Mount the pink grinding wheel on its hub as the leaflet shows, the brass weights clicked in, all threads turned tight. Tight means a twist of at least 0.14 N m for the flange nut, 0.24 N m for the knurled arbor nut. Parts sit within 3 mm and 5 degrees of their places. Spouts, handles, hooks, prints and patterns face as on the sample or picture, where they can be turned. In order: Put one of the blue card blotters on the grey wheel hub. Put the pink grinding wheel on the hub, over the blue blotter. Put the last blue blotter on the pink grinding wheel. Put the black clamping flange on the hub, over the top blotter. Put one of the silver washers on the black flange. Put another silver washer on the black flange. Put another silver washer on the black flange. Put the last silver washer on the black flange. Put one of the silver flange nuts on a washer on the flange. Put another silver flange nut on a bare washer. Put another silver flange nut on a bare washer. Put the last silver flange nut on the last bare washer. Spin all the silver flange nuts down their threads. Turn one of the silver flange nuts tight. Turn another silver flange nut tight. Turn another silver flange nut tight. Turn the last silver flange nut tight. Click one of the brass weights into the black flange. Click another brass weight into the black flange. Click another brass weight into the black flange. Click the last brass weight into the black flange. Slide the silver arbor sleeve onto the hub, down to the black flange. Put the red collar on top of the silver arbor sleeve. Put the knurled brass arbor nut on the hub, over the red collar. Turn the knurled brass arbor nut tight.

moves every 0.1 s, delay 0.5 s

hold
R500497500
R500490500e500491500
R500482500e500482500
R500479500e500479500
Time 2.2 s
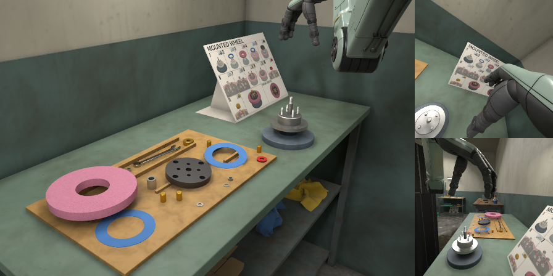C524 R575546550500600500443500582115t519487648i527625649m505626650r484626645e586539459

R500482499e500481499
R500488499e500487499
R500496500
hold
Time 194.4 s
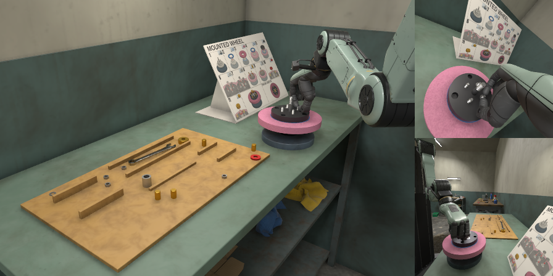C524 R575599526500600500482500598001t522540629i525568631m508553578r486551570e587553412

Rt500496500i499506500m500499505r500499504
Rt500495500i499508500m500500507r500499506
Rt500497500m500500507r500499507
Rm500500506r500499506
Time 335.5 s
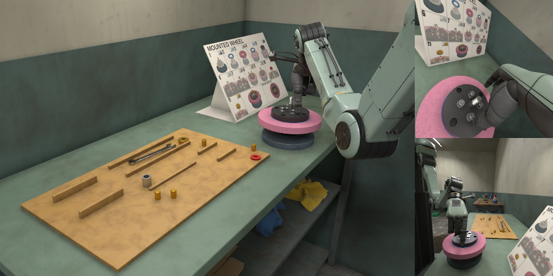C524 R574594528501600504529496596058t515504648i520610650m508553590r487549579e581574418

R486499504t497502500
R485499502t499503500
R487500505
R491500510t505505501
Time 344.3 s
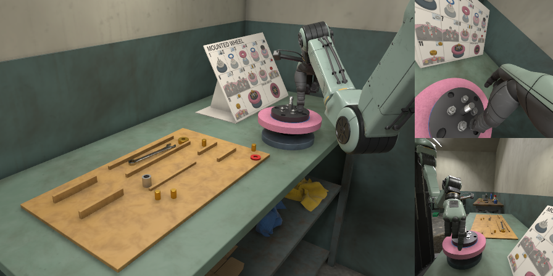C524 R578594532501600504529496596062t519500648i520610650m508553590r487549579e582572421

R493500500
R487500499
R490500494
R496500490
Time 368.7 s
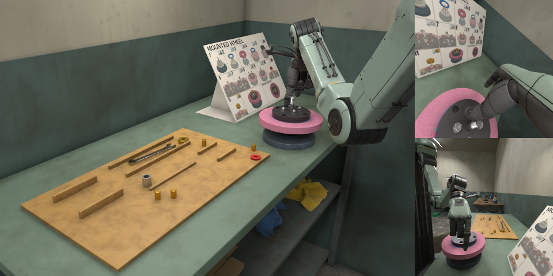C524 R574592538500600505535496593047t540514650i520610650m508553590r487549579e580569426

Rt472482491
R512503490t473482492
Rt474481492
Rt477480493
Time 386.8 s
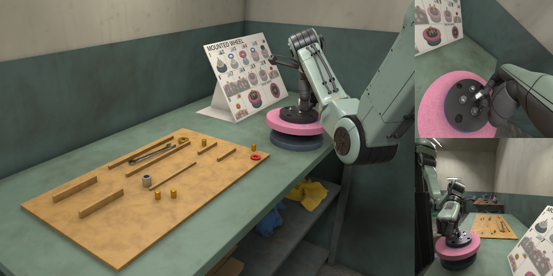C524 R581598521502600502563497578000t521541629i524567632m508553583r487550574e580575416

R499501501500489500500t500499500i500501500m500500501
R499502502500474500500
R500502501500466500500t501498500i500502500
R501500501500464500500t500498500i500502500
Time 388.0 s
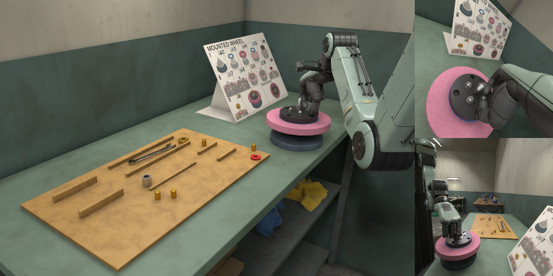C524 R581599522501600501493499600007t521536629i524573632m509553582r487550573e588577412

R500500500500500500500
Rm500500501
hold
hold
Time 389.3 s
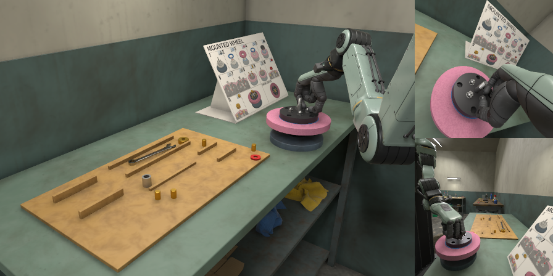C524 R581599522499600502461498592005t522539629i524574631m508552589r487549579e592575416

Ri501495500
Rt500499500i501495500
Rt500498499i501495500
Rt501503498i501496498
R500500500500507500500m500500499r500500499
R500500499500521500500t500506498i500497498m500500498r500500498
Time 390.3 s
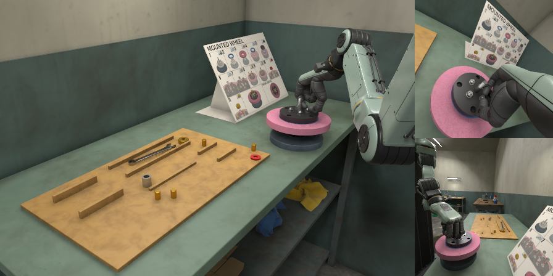C524 R581598522499600502461498592000t522540629i525568631m508552589r487549579e592575416

R499500499500535500500m500500498
R499500499500535500500t501508496i501493496
R499500500500529499500
R499500500500514499500t502509496i502492496
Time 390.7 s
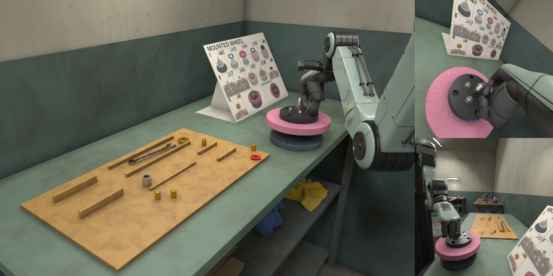C524 R581598522499600502495498600000t521542629i524568631m508552587r487549577e588577412

hold
Rt502511495i502490495m500500499r500501499
hold
R499500501t501506497i501494497
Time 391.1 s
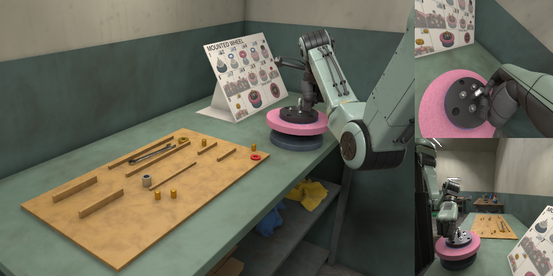C524 R582598521500600503547498588000t522542629i524568631m508552585r487549575e582576414

Rt500501500i500499500m500500501r500499501
R499500501500492500500t500499500i500501500
R499500502499477500500
R500500501499467500500t500498500i500502500
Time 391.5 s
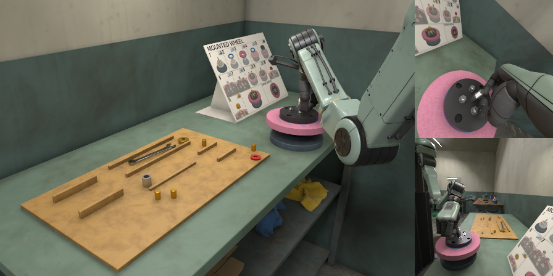C524 R582598521502600503563497578000t522542629i525568631m508552584r487549575e580575415

R501500501500464500500i500502500
R501500501501464501500t501496500i500505500m500500501
R500500501501464501500t500498500m500500502r500500502
R500500501500464501500t501500500i499503500m500500503r500500503
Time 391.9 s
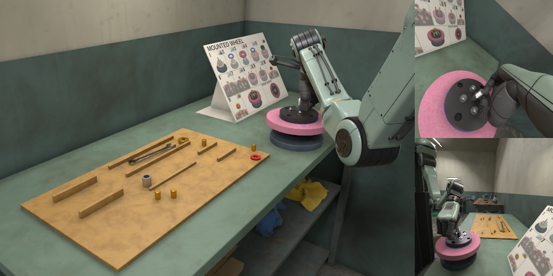C524 R581598521502600502555497584000t522541629i525568631m508552585r487549575e580575415

R500499502500464501500m500500503r500500503
R500499501501475501500i499500499
R501499500500490501500m500500502r500500501
Rr500500501
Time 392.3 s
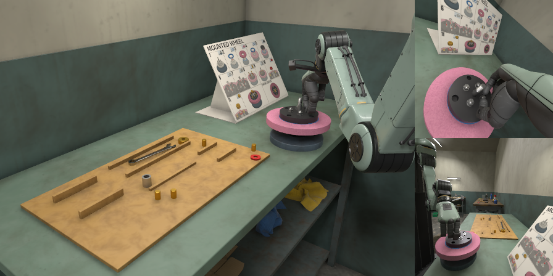C524 R581598521500600502503498600004t522538629i525572631m508552585r487549576e586577412

R500500500500500500500
hold
hold
hold
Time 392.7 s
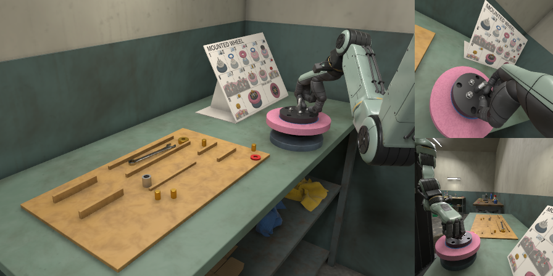C524 R581598522499600503463497593005t522539629i524574631m508552588r487548579e592575415

hold
Rt500502499i500498500
Rt500505499i501495500
Rt500505500
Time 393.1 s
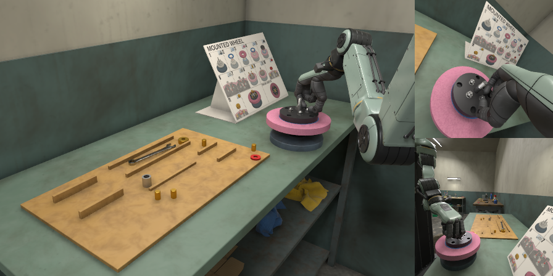C524 R581598522499600503461497592004t523539629i524574630m508552589r487548580e592575416

Rt500499500i501495500
Ri500495500
Ri500495500
Rt500505498i500496498m500500499
R500500499t502516493i503488492m500500497r500500497
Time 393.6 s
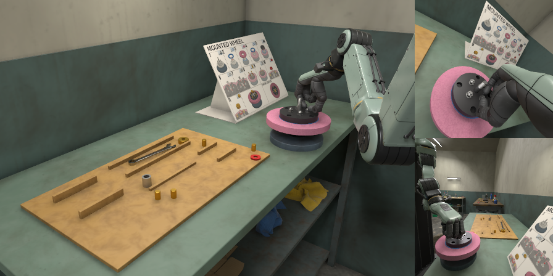C524 R581598522499600502461497592001t522541629i524571631m508552589r487548580e592575416

Rt503527484i505478483m500500496r500500496
Rt505531479i506473477m500500496
R498500499500504500500m500500496r500500497
R499501499500518500500t505532478i506470476m500500496r500500497
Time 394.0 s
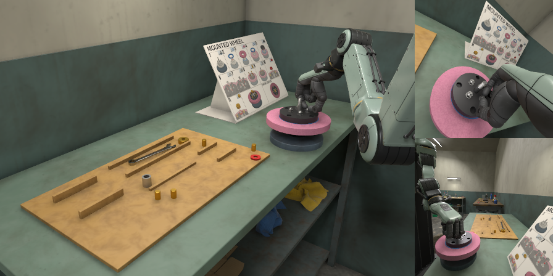C524 R581598522499600503461497592000t522540629i525566631m508552589r487548580e592575416

R500501498500530500500m500500496r500500497
R500501498500534499500m500500496r500500497
R500501499499535499500m500500496r500501497
R500501499500536500500
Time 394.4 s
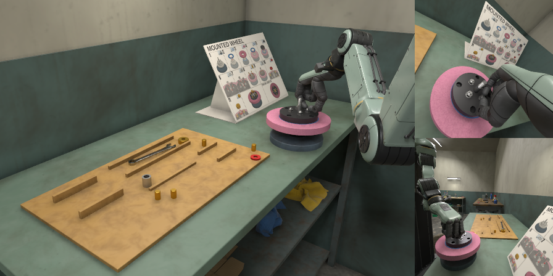C524 R581598522499600503461497592000t523542629i525568632m508552585r487549576e592575416

R499501498500535500500i507470475m500501497r500501497
R499501499500535500500
R499501499500531500500
R499501499500517499500m500501499r499502499
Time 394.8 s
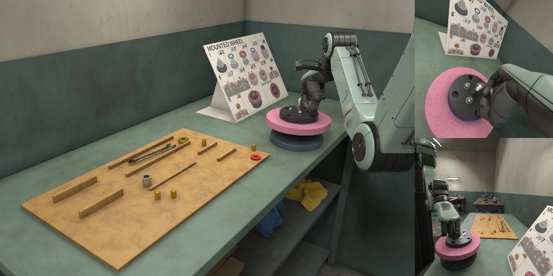C524 R581598521500600502505498600000t522542629i525568632m508552580r487549572e588577412

hold
R500501500500501500500
hold
hold
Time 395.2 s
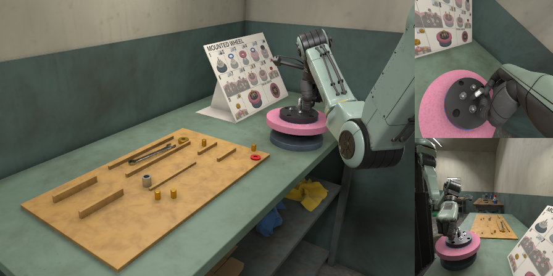C524 R581598521501600502555498583000t522542629i525568632m508553576r487550569e582576414

Rt504522487i505478485
R500501500500496500500t501506497i501494497
R500501500500483500500t500499500i500501500
R500501501500470500500
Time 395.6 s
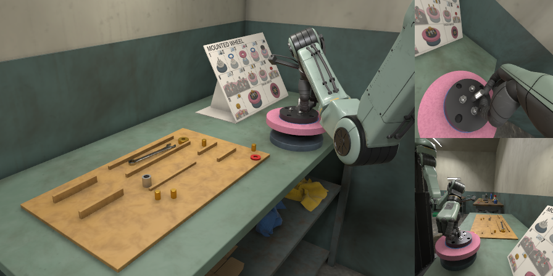C524 R581598521501600502563497578000t522542629i525568632m508554576r486552568e580575415

R500501501500464500500t500499500i500502500
R500500501500463500500t500498500
R500500501500464500500t500495500i500504500
R499500502501464500500i499506499m500499505r500498504
R499499502501464501500t500498500m500498509r500499506
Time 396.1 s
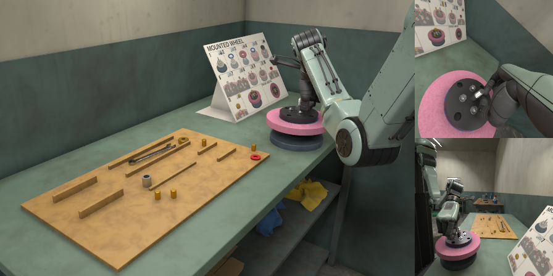C524 R581598521501600502554498584000t522542629i524568632m508554576r486552568e581576414

R500499501500470501500t500501500i499502499m500498509r500499506
R501499501500484501500i500499499m500500507r500499506
Rt500501499m500500505r501499505
Rm500500503r501499505
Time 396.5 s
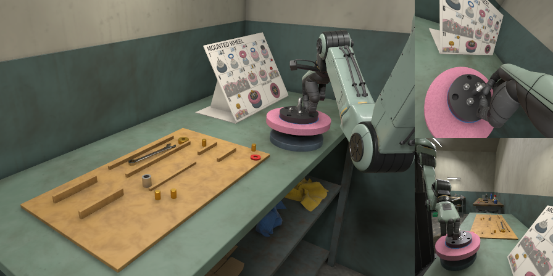C524 R581598521501600502502498600003t522540629i524571632m508554576r486552568e587577412

Ri500499500m500500502
hold
R500500500m500500501
hold
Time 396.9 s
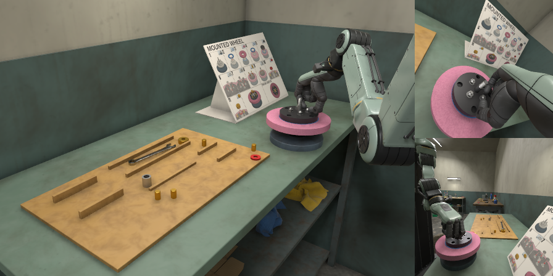C524 R581598522499600502461498592006t522538629i524575631m508552585r486550575e592575416

hold
Rt500502500i500497500
Rt500504500i500495500
hold
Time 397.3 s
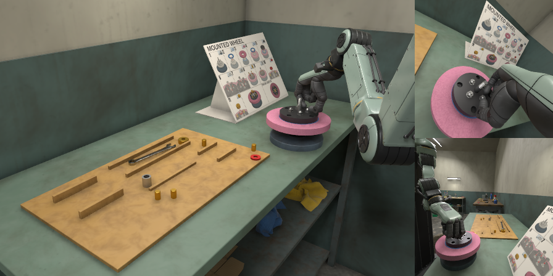C524 R581598522499600502461498592005t522539628i524574630m508552588r487549580e592575416

Rt500504500i500495500
Rt500498500i500495500
Ri500495500
Rt502508496i502491495m500500499r500500499
Rt503521489i504482487m500500497r500500496
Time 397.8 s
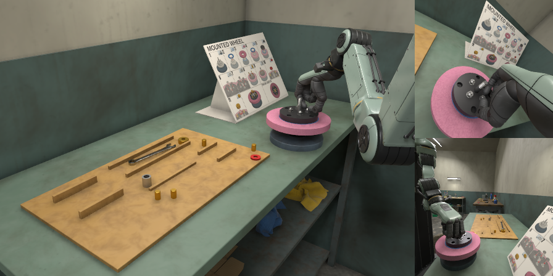C524 R581598522499600502461498592001t522541628i524571631m508552589r487549580e592575416

Rt505531481i507473478m500500496
Rt505531480i507472477m500500496r500500496
R500501499500505500500t505532479i507470476m500500496r500500497
R500501499500519500500i507470475m500500496r500500497
R500501499500531500500m500500496r500500497
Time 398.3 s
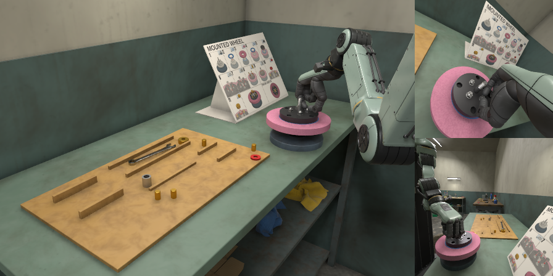C524 R581598522499600502461498592000t522540628i524567632m508552589r487549580e592575416

R500502499501535499500m500500496r500501497
R500502499500535499500m500500496r500501497
R500502499500535500500
R500502499500536500500m500501498r499501497
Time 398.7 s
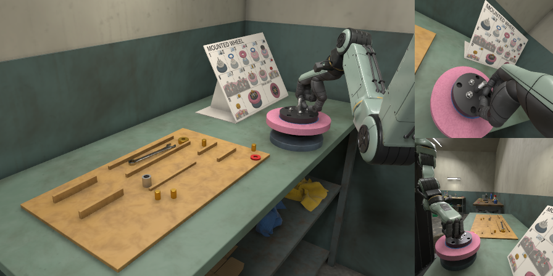C524 R581598522499600502464498593000t522542629i524568632m508552584r487549575e592575415

R500502499500536500500
R500501499500530499500
R500501500500516499500m500501499r500501499
hold
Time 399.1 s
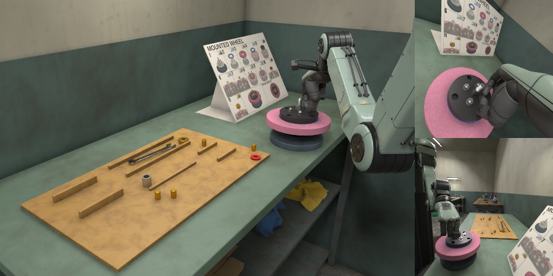C524 R581598521500600502513498599000t523543629i525568632m508552579r487550571e586577411

hold
Rt504527482i506473479
R500502501500496500500t501512494i502487493
R500502501500483500500t500499500i500501500
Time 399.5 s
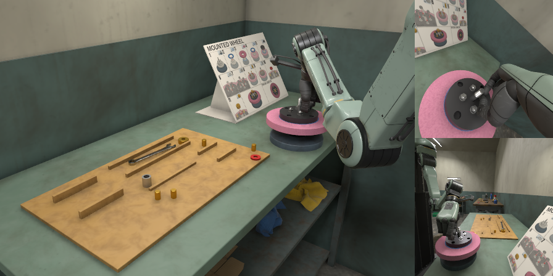C524 R581598521502600502560497580000t523543629i525568632m508553577r486551568e580575415

R500502501500470500500
R500502501500464500500t500499500
R500501502500463500500t500498500i500502500
R500500502500464500500t500497500i500503500
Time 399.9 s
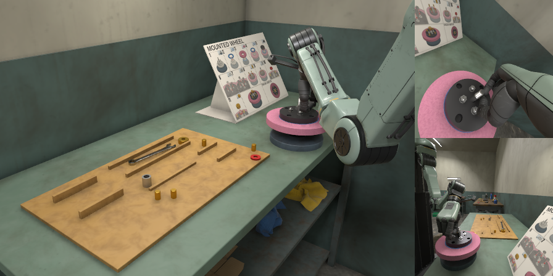C524 R581598521502600502563497578000t523543629i525568632m508554576r486552567e580575415

R500499501500464501500t500494500i499507499m500499503r500499503
R500499501500464501500t500496500i499505499m500499507r500499506
R500499502501470501500t500499500i499502499m500500507r500499506
R500499501501484501500t500502500i500499499m500500507r500499507
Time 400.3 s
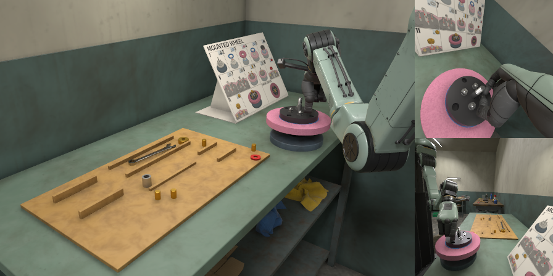C524 R581598521501600502529497596001t523542629i525569632m508554576r486552567e584577411

Rm500500506r500499506
R500499500500499500500m500499505r500498505
R500499500t500501500i500499500m500500503
Rm500500502
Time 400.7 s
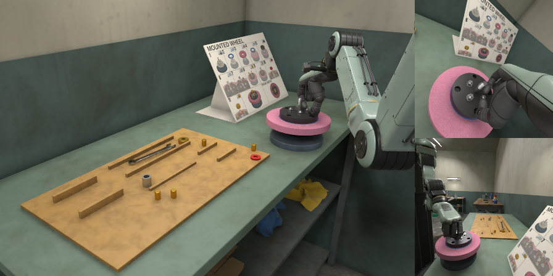C524 R581599521500600502475498597008t522537629i524575632m508553579r486551570e590576414

hold
hold
Ri500499500
Rt500504500i501495500
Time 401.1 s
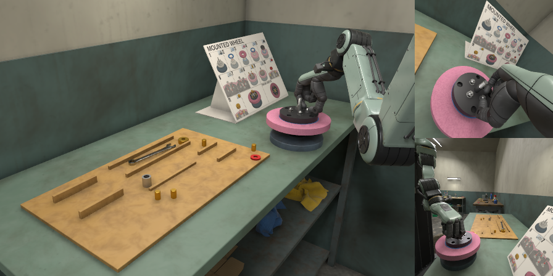C524 R581598522499600503461497592006t522538629i524574631m508553588r486549578e592575416

hold
Rt500504500i501495500
Rt499499500i500495500
Rt500499499i500495500
Rt501509495i502491495m500500499r500500499
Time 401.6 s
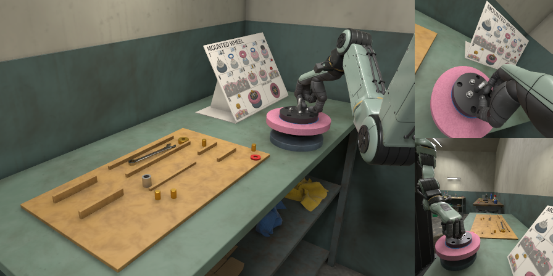C524 R581598522499600503461497592005t523539629i524573631m508552589r486548579e592575416

Rt503521488i504481486m500500496r500500497
R500501499500501500500t505531479i507473477r500500496
R499501499500512501500t504531479m500500496
R499501499500527501500t504532478i506470476m500500496r500500497
R500501499500534500500i507470476m500500496r500500497
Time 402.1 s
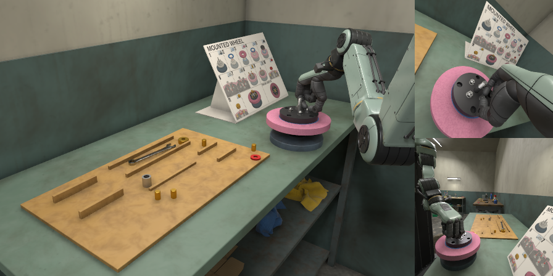C524 R581598522499600503461497592000t522541629i524568632m508553589r486548579e592575416

R500501499500535499500m500500496r500501497
R499501499500535500500i507470475m500500496r500501497
R499501499500535500500
R499501499500536500500m500500497r500501497
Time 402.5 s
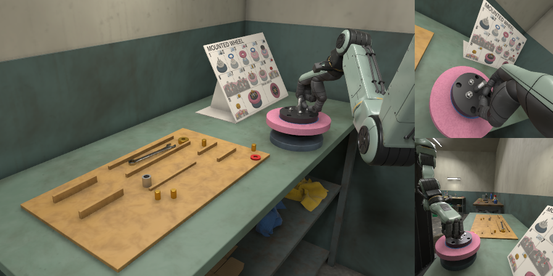C524 R581598522499600503468497595000t523542629i524568632m508553585r486548576e591576415

R499501499500535499500
R499501500500523499500m500501498r500501497
hold
R500501501500502500500
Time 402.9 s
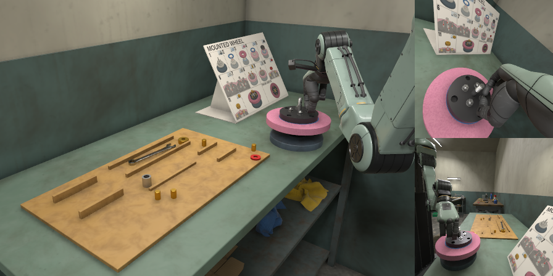C524 R581598521500600503514497599000t523542629i525568632m508553581r486549572e586577411

Rm500501499r500501499
hold
Rt504528482i506473480r500501500
R499501501500499500500t501513494i502487493
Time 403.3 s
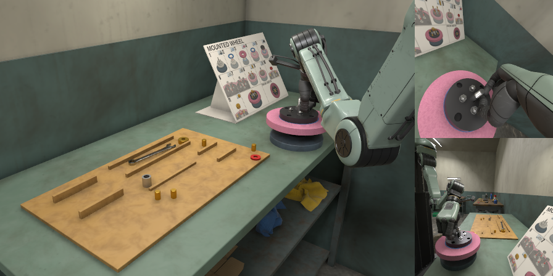C524 R581598521502600503562497578000t523542629i524568632m508553577r486550569e580575415

R499501501500498500500t500499500i500501500m500499501r500499500
R500502501499486500500r500499500
R500502501499471500500t500499500
R500500501500465500500t500498500i500502500
R500500501501464500500t500497500i500503500
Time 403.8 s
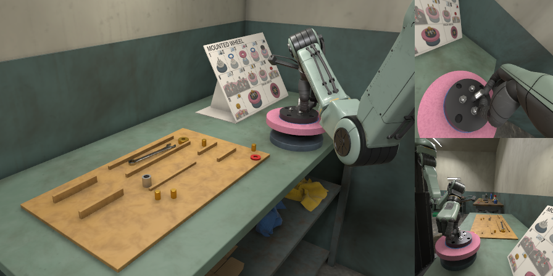C524 R581598521502600503563497577000t523542629i524568632m508554576r486551567e580575415

R500500502501464501500t500494499i499507499m500500502r500499503
R500499502500464501500t500497500i499505499m500499507r500499506
R500499502500464501500t500500499i500502499m500498509r500498509
R500499501501471501500t500502500m500499509r500499507
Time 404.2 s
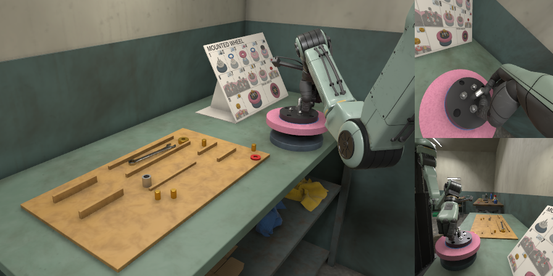C524 R581599521501600502544498590001t523541629i524569632m508554577r486551567e582576413

R500499500501485501500r500499506
R500499500m500501503
R500499500500500500500m500501502
Ri500499500
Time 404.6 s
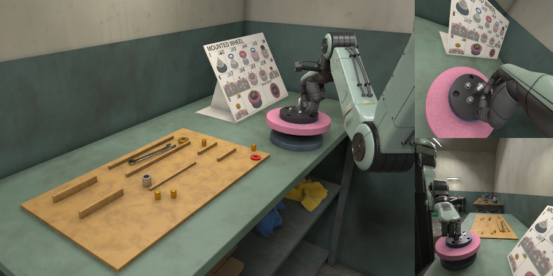C524 R581599522500600502491498600008t522537629i524575631m508553579r486550570e589577412

hold
hold
hold
Rt500501500i500498500r500500501
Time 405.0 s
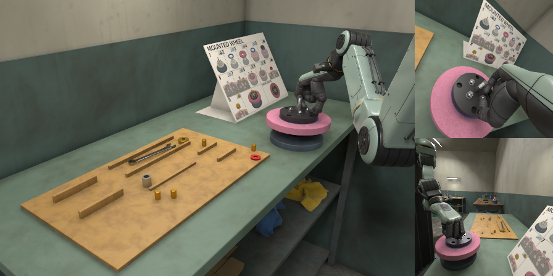C524 R581599522499600503464497593005t522538629i524574631m508552588r486548578e592576415

Rt500504500i500495500
Ri501495500
Rt500504500i501494500
Rt500499500i501494500
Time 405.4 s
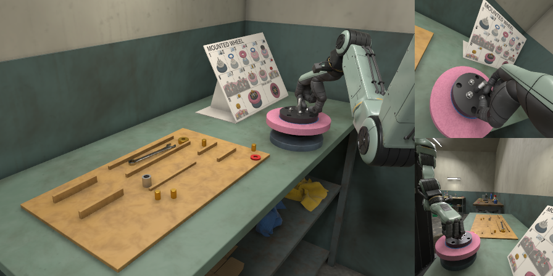C524 R581598522499600503465497593005t523539629i524574631m508553589r486548579e592576415

Ri500499499
Rt501510494i502490493m500500499r500500498
Rt503522487i504480485m500499496r500500496
Rt504531479i506472477
Rt504531480m500500496r500500496
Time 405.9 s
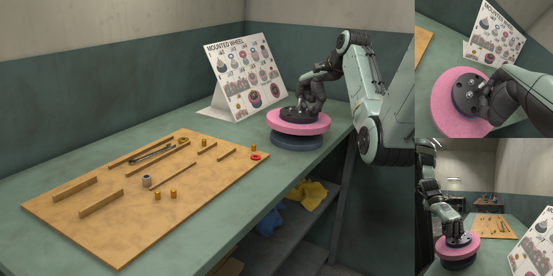C524 R581598522499600503465497593000t523542629i525568632m508553589r486548580e592576415

Rt505532479i507470477m500500496r500500497
Rm500500496r500500497
Ri507470476m500500496r500501497
R500501500500502500500
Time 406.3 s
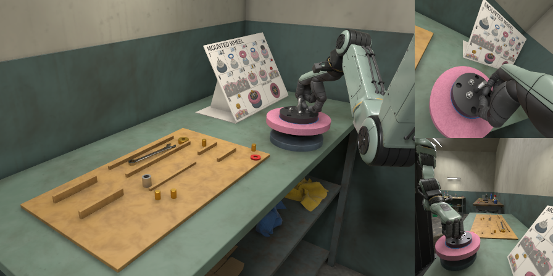C524 R581598522499600503465497593000t523541629i525568631m508553588r486548578e592576415

R500501500500513500500t505531478m500500496r500501497
R500501500499526500500
R500501499499533500500m500501497r500501497
R500501499500534499500
